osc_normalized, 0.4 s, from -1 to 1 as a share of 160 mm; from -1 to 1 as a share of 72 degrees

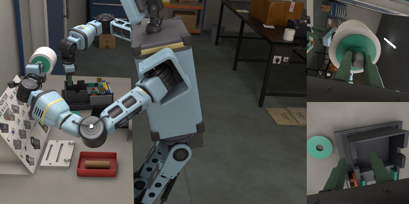R 468 -263 166, 3 -21 -98, 29 -93 21, 43. L 537 73 371, -1 -100 10, 0 10 100, 22. Base. Camera 174 1577 959, -8 -90 -44, -100 6 7

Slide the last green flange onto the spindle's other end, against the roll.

[-0.067, 0.287, -0.255, -0.229, 0.106, 0.359, -0.70, 0.000, 0.003, -0.002, -0.006, 0.002, 0.000, 1.00, 0.000, 0.000, 0.000]
